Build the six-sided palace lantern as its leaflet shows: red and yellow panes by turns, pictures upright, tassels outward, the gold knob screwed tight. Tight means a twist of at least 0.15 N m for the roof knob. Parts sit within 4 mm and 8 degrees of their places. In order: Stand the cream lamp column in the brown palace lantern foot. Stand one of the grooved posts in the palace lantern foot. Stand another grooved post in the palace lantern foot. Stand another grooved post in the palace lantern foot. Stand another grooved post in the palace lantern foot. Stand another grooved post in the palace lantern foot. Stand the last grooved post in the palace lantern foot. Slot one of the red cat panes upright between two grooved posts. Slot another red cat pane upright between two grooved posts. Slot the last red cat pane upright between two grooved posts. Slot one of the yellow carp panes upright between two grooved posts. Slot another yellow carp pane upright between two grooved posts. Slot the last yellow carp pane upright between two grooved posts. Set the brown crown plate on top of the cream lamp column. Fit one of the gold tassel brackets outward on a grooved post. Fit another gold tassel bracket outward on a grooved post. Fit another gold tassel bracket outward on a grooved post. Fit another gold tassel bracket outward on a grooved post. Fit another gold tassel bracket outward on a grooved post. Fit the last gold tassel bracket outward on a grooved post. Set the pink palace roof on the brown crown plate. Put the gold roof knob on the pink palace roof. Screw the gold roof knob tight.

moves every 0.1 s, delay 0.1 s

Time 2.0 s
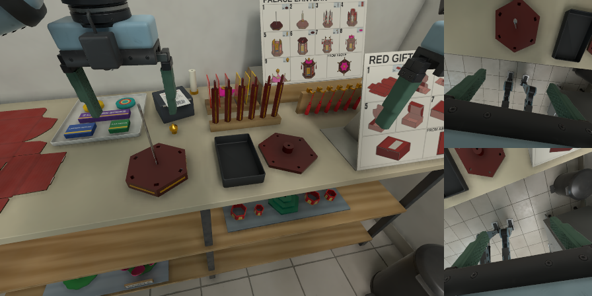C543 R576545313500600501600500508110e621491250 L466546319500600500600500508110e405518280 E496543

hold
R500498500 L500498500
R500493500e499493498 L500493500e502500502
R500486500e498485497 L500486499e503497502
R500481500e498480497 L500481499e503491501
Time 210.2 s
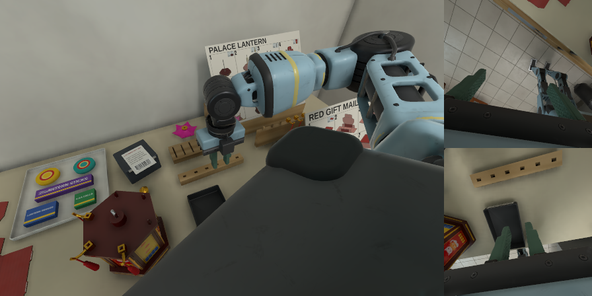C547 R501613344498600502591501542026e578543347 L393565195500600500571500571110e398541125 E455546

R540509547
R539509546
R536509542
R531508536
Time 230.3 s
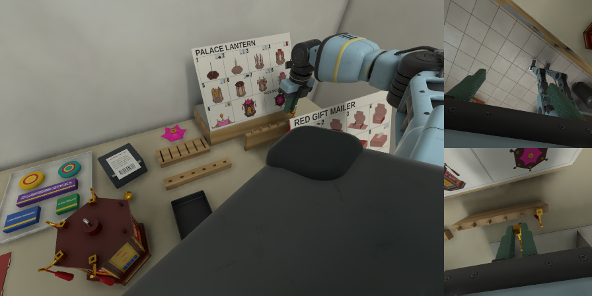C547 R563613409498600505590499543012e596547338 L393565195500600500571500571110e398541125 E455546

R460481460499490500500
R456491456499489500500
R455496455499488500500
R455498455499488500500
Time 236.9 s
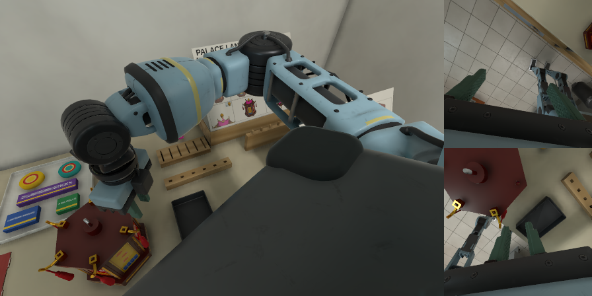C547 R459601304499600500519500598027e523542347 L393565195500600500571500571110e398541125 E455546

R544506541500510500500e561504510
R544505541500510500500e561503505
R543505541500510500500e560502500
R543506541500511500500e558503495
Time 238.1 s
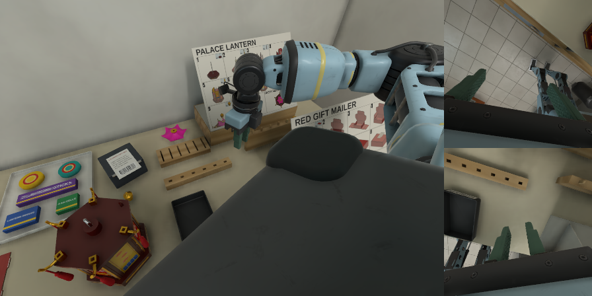C547 R517608360498600500561501579027e592546341 L393565195500600500571500571110e398541125 E455546

R543505542500510500500
R543505542501511500500
R544506542501511500500
R543506542501510500500
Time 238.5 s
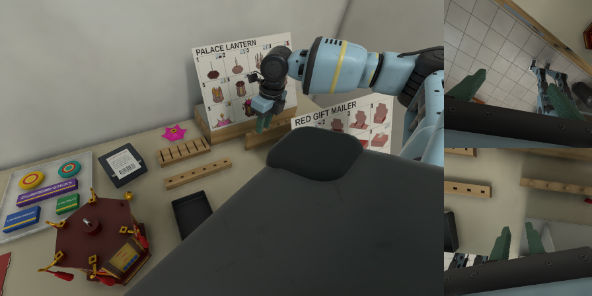C547 R536610379497600501573501568027e601546335 L393565195500600500571500571110e398541125 E455546

R543505542501510500500
R543505542501510500500
R543505542501510500500
R542505542500510500500e487500510
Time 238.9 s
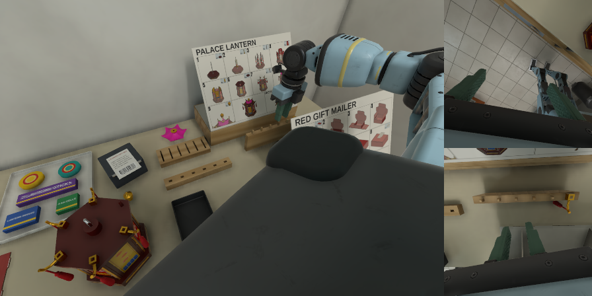C547 R558613400497600502584501555027e601547335 L393565195500600500571500571110e398541125 E455546

R539506540500509500500e481500513
R530511533501508499500e479502513
R522518523501506499500
R511518513
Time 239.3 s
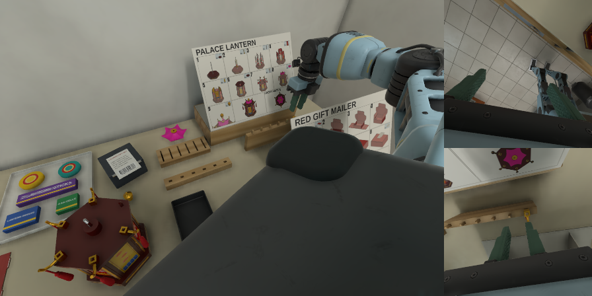C547 R573616414497600502590502544027e594547339 L393565195500600500571500571110e398541125 E455546

R504516505
R500509501
hold
hold
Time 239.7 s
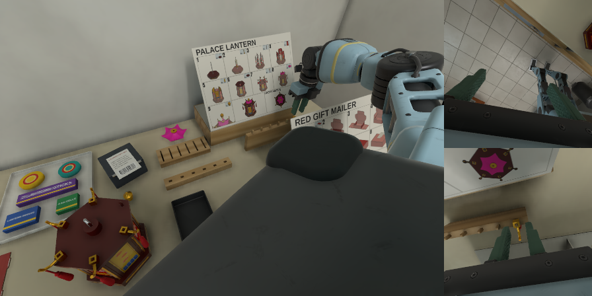C547 R576623417498600502591501542027e590549342 L393565195500600500571500571110e398541125 E455546

hold
R499504499501501500500
R499508499
R499513498500501499500
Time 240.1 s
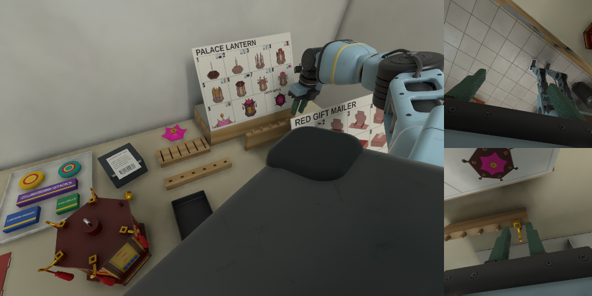C547 R576624417498600503591501541027e591549342 L393565195500600500571500571110e398541125 E455546

R498516499501501499500
R499514499
R500509500
R500505500
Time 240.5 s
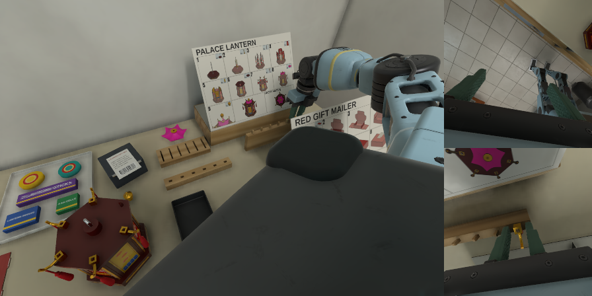C547 R576630416499600504591499541027e590551342 L393565195500600500571500571110e398541125 E455546

hold
R500500500
R500499500500500500496
hold
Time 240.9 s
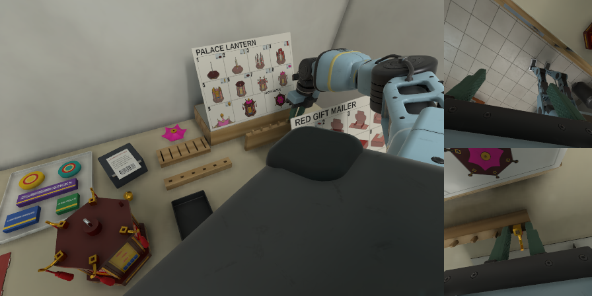C547 R576631417499600504591499541026e590552342 L393565195500600500571500571110e398541125 E455546

R500500500500500500496
hold
R500500500500500500496
hold
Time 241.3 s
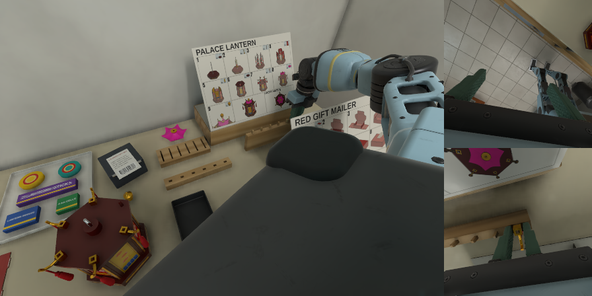C547 R575630416499600504591500541015e590552342 L393565195500600500571500571110e398541125 E455546

R500500500500500500496
hold
R500500500500500500497
hold
R500500500500500500497
R500500500500500500497
R500500500500500500497
R500500500500500500497
R500500500500500500497
R500499500500500500497
R500494500500500500497
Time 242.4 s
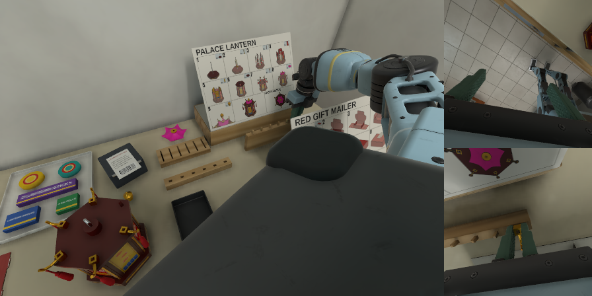C547 R575630416499600504591500541013e590551342 L393565195500600500571500571110e398541125 E455546

R500486500500500500497
R499477499500500500497
R497469497500499500497
R490462492500495500497
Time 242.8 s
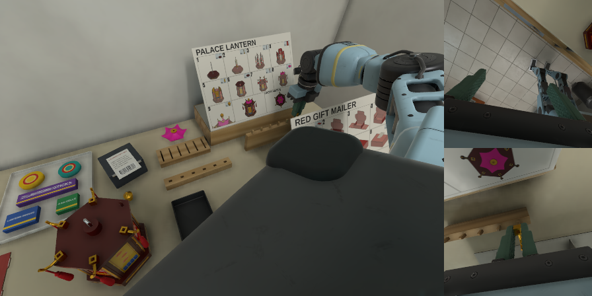C547 R575623416499600504591500541013e592550341 L393565195500600500571500571110e398541125 E455546

R482459485499491500497
R470467476499487500497
R460479469499482500497
R454489465499479500505
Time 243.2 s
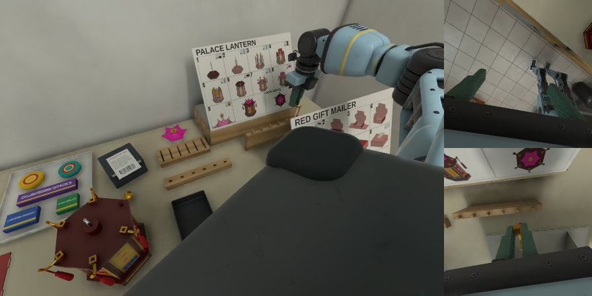C547 R565607408498600504584499555013e598546337 L393565195500600500571500571110e398541125 E455546

R452495462499479500500
R451498461499479501500
R451498461499478501500
R451498461499478500500
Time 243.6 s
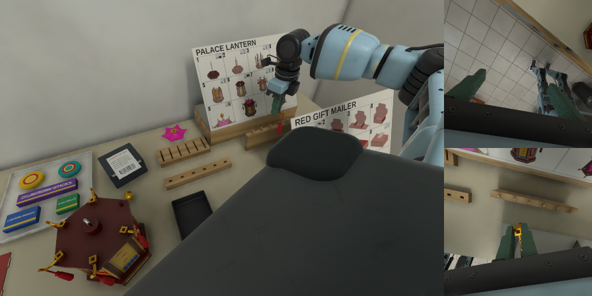C547 R544605392497600503562499579012e601545335 L393565195500600500571500571110e398541125 E455546

R451498461499478500500e487496510
R451498462499478500500
R451497463499478500500
R452498462499478500500
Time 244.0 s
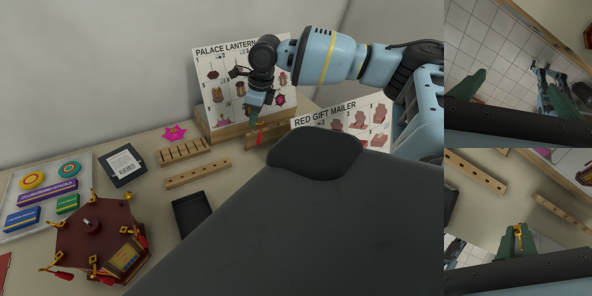C547 R522604375497600502532499595012e595545339 L393565195500600500571500571110e398541125 E455546

R452497462499479500500
R453497462499479500500e467496515
R452497462500478500500e461495515
R452497463500478500500e457496514
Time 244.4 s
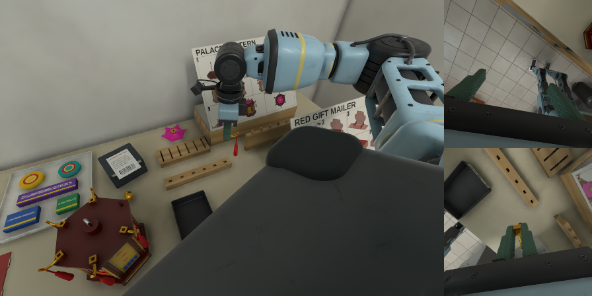C547 R501602358497600500500500600012e581544346 L393565195500600500571500571110e398541125 E455546

R453498463500479500500e454497512
R452496463500479500500e451497509
R452496462500479500500e448497506
R452497462500479500500e446497502
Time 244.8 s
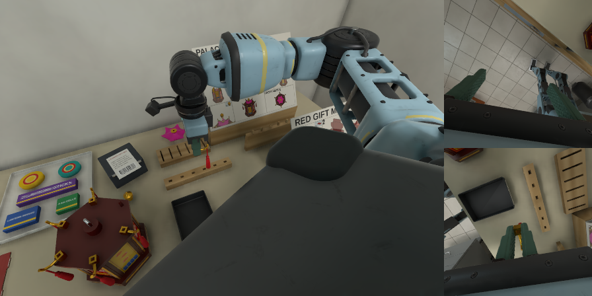C547 R480601341498600499467500594012e560542351 L393565195500600500571500571110e398541125 E455546

R452498463500479500500e445498498
R452497463500478500500e445498494
R453497463500478500500e445499490
R455497465500480501500e448498486
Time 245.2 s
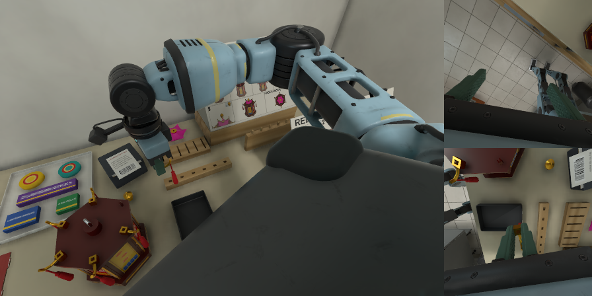C547 R459600324499600499438500578012e535541350 L393565195500600500571500571110e398541125 E455546

R458498468500482501500
R467501475500485500500
R477506482500490500500
R488511491500495501500
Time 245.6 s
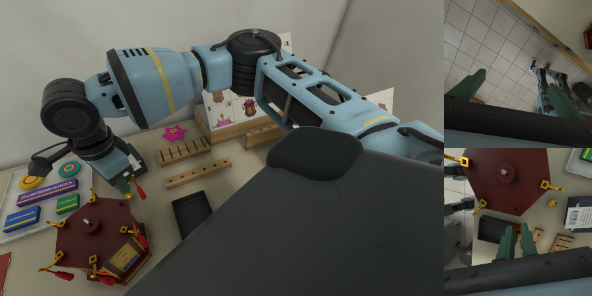C547 R441600311500600499419500559012e512542343 L393565195500600500571500571110e398541125 E455546

R496513497500498501500
R500509500
hold
hold
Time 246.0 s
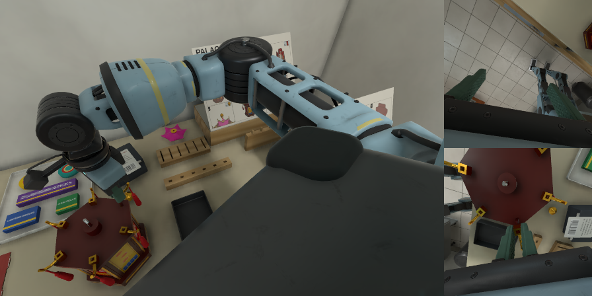C547 R440604310499600499418500558012e511544342 L393565195500600500571500571110e398541125 E455546

hold
R500501499
R499503498
R498504498
R498505498
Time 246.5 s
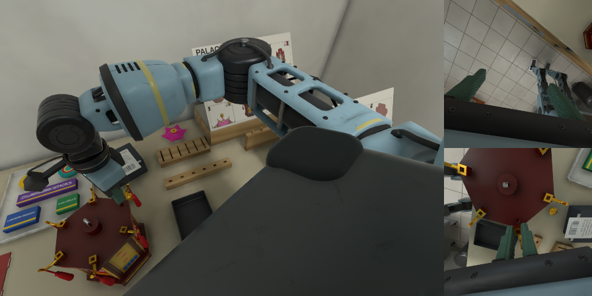C547 R440605309499600499418500558012e511544342 L393565195500600500571500571110e398541125 E455546

R499505498
R500505499
R500505500
R500506500
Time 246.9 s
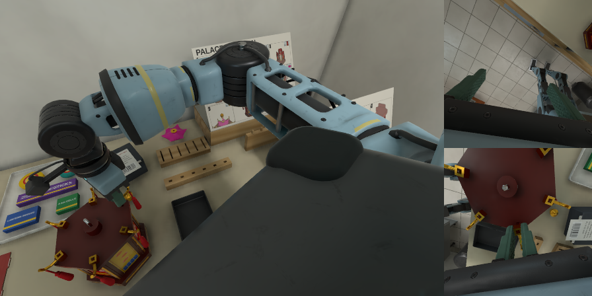C547 R439607309499600499418500558012e510545341 L393565195500600500571500571110e398541125 E455546

R500506500
R500505500
R500505500
R500506500
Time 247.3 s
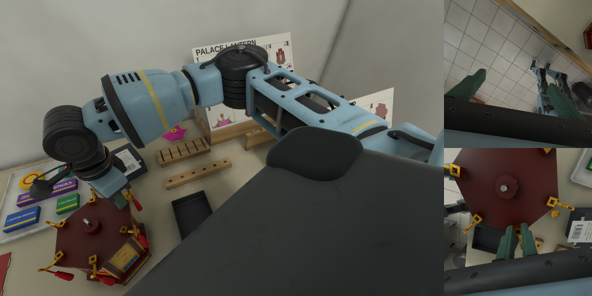C547 R439609309499600499418500558012e510547341 L393565195500600500571500571110e398541125 E455546

R500506500
R500506500e499499499
R500504500
R500500500
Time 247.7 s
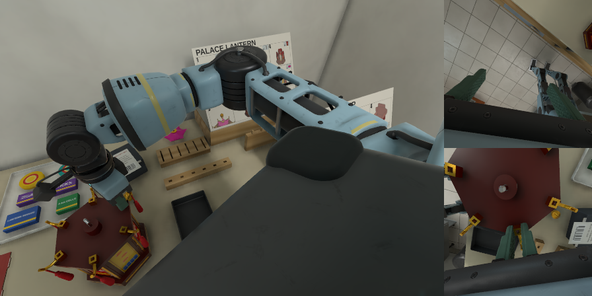C547 R439611309498600499418499558012e510547341 L393565195500600500571500571110e398541125 E455546

hold
hold
hold
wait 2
R500500500500500500514
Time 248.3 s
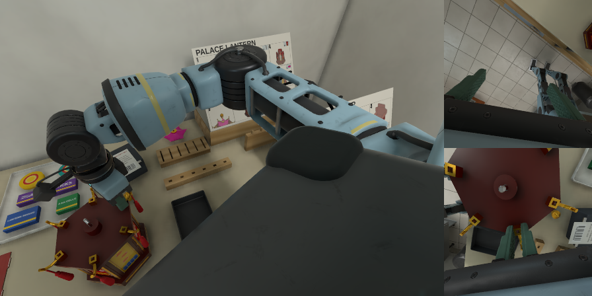C547 R439611309499600499418500558012e510547341 L393565195500600500571500571110e398541125 E455546

Re500504500
hold
hold
hold
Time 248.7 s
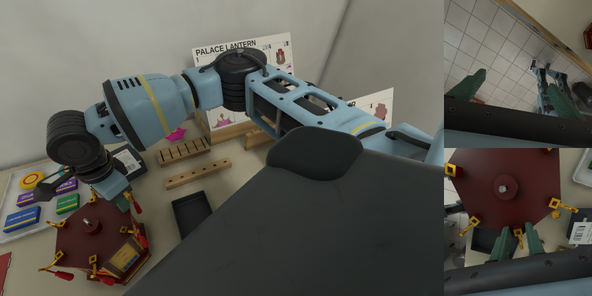C547 R439611309499600499418500558026e510548341 L393565195500600500571500571110e398541125 E455546

hold
R500493500
R500485501
R501477503500502500500
R501475507500506500500
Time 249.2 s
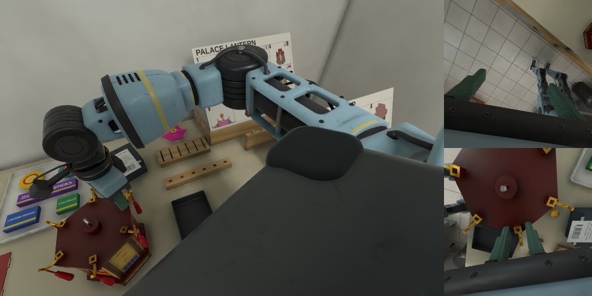C547 R439608309499600499418500558026e510546341 L393565195500600500571500571110e398541125 E455546

R502481517500514500500
R503493527500522499509
R504508539500531499500e514501507
R506520549500539499500
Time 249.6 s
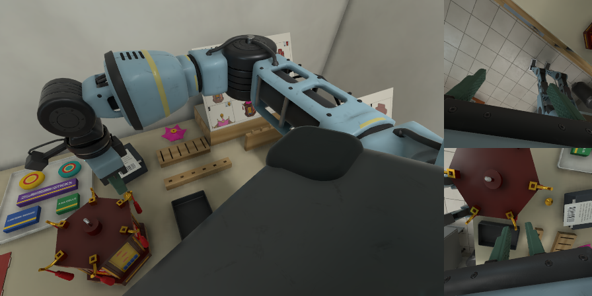C547 R440600316499600499432500573028e513543343 L393565195500600500571500571110e398541125 E455546

R507525554500543500500
R507526555501544500500
R506526555501544500500e508511503
R506526554500544499500e504511501
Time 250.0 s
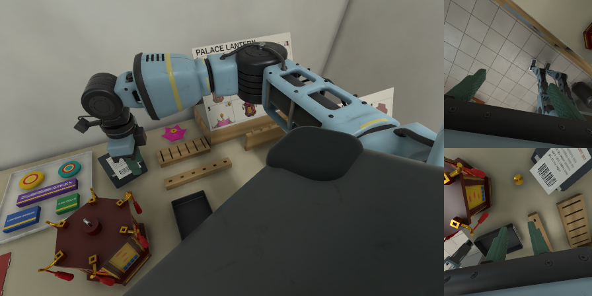C547 R443610339499600499489500599035e520548346 L393565195500600500571500571110e398541125 E455546

R506523550500540500500e500511500
R505521542501534500500
R503513530501524500500
R502509518500514500500
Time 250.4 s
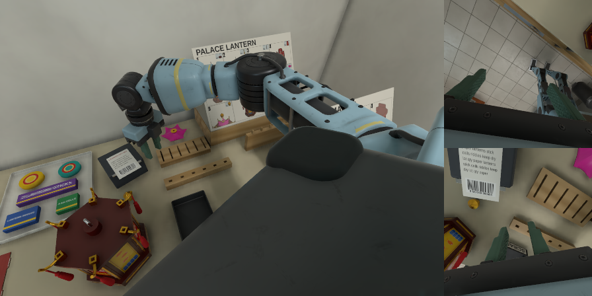C547 R446620361500600499548501588035e521552346 L393565195500600500571500571110e398541125 E455546

R500503508501507500500
hold
R500500500
hold
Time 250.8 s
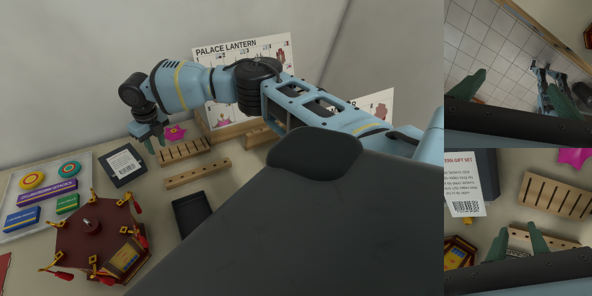C547 R446623366500600500560500580035e519554345 L393565195500600500571500571110e398541125 E455546

hold
R501500500
R502500501 B500500502
R504500501 B500500504
R505500501500501500500 B500500505
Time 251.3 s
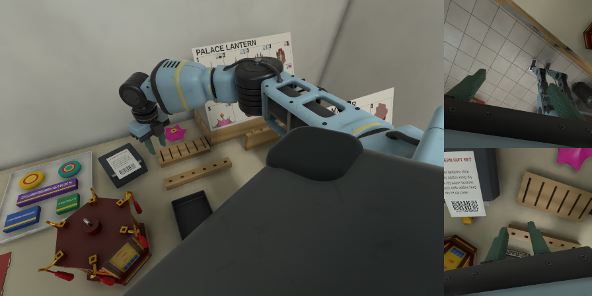C547 R447623366500600500559500580035e520554346 L393565195500600500571500571110e398541125 E455546

R506500503500502500500 B500500506
R508500504 B500500507
R509500503499502500500 B500500508
R510500503 B500500509
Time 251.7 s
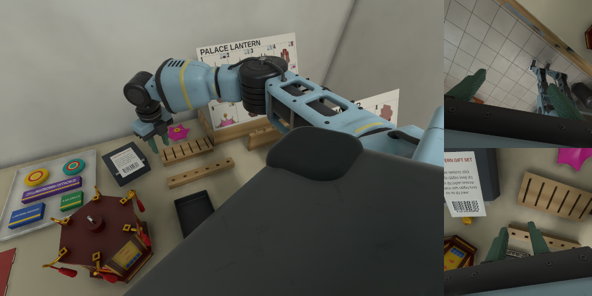C547 R450623367500600500561500579035e523554347 L393565195500600500571500571110e398541125 E455546

R512500505500502500500 B500499511
R513500505500503500500 B500499512
R514501505500503500500 B501500514
R516501505500503500500 B501500515
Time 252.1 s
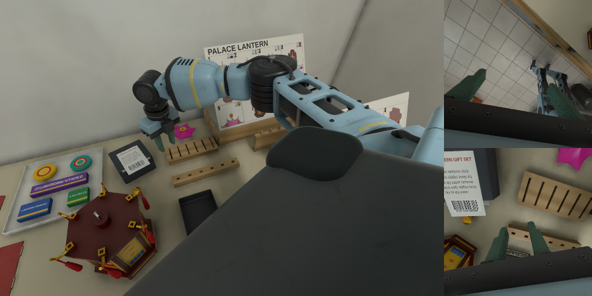C547 R454623369500600500564500577035e528554348 L393565195500600500571500571110e398541125 E455546

R516500505500503500500 B500500515
R518499506500503500500 B500500516
R520499506500504500500e517495504 B500500517
R520500506500504500500 B500499519
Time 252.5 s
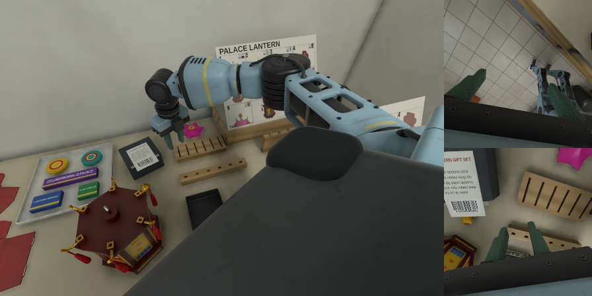C547 R462623371500600500567500574035e535554350 L393565195500600500571500571110e398541125 E455546

R521501506500504500500 B500499519
R522500506500504500500 B500500520
R523500505500504500500 B501500521
R523500504500504500500 B501500522
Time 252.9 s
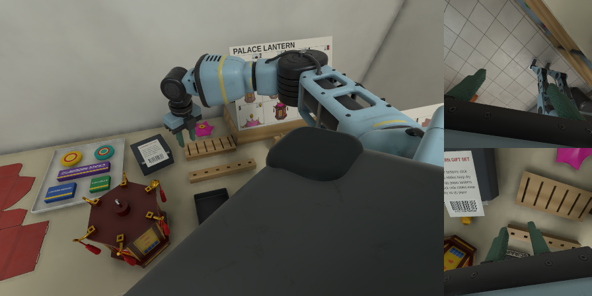C547 R471623374500600500572500570035e544552351 L393565195500600500571500571110e398541125 E455546

R524500505500504500500 B500499522
R526500505499505500500 B500499522
R527500504499505500500 B500500523
R527500504500505499500 B500500523
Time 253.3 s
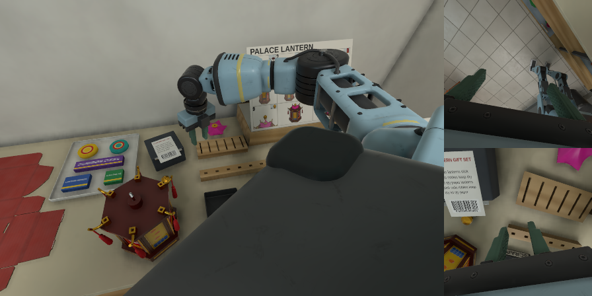C547 R482623376499600500576501565035e554552352 L393565195500600500571500571110e398541125 E455546

R526500503500505499500 B500499524
R527500503500505500500 B501499524
R528501503500504500500e524495496 B501500524
R528500503500505500500 B500500524
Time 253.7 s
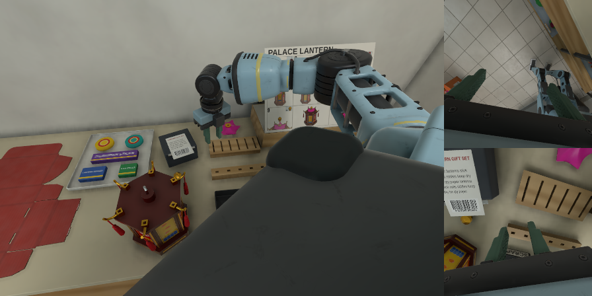C547 R494623378500600500581500559035e565552351 L393565195500600500571500571110e398541125 E455546

R526499501500505500500 B500500525
R527500500500505500500 B500499525
R528501500500505500500 B500499524
R528501500500505500500 B501499524
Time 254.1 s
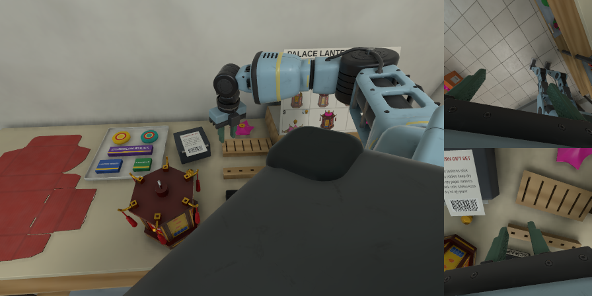C547 R506623379500600500585500552035e575550348 L393565195500600500571500571110e398541125 E455546

R527500500499505500500 B501500524
R526499499499505500500 B500500524
R526500498500504500500 B500500523
R526500497500504500500 B500499522
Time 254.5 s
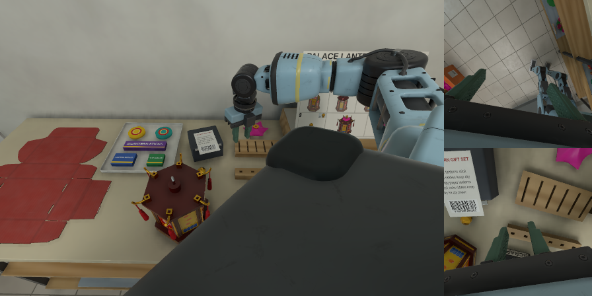C547 R520623378499600500589501545035e587549344 L393565195500600500571500571110e399541124 E455546

R525500498500505500500 B500499522
R523500498500505500500 B501500522
R523500497500504500500 B501500521
R522500496500504499500 B500500520
